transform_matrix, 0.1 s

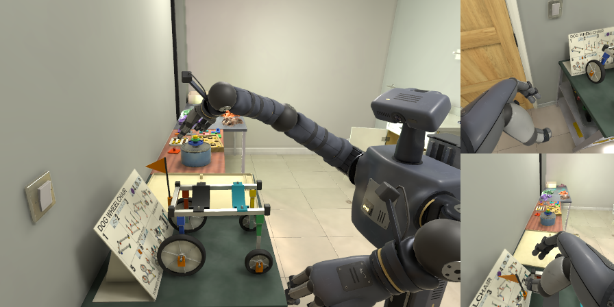R 681 -219 1264, 58 -27 -77, -32 -94 9, 42, tips 15 18 124, 24 75 126, 6 76 125, -10 41 66, -21 40 59. L 510 331 1127, -4 -50 -87, -100 9 0, 59, tips 15 -10 125, 24 -83 125, 7 -83 125, -10 -40 66, -21 -39 59. Base. Camera 748 685 1523, -22 -91 -35, -97 23 1
right matrix: 0.752 -0.318 0.578 0.681 -0.190 -0.943 -0.272 -0.219 0.631 0.095 -0.770 1.264; gripper: 0.042; thumb: 0.015 0.018 0.124; index: 0.024 0.075 0.126; middle: 0.006 0.076 0.125; ring: -0.010 0.041 0.066; little: -0.021 0.040 0.059
left matrix: -0.074 -0.996 -0.045 0.510 -0.864 0.087 -0.496 0.331 0.498 0.002 -0.867 1.127; gripper: 0.059; thumb: 0.015 -0.010 0.125; index: 0.024 -0.083 0.125; middle: 0.007 -0.083 0.125; ring: -0.010 -0.040 0.066; little: -0.021 -0.039 0.059
base: 0.000 0.000 0.000

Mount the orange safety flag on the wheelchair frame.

right matrix: 0.754 -0.316 0.575 0.679 -0.190 -0.944 -0.270 -0.218 0.628 0.094 -0.772 1.267; thumb: 0.015 0.019 0.124; middle: 0.006 0.075 0.125; ring: -0.010 0.041 0.065; little: -0.022 0.040 0.059
left matrix: -0.074 -0.996 -0.045 0.511 -0.864 0.087 -0.496 0.330 0.498 0.002 -0.867 1.126; middle: 0.006 -0.083 0.126; ring: -0.010 -0.040 0.065
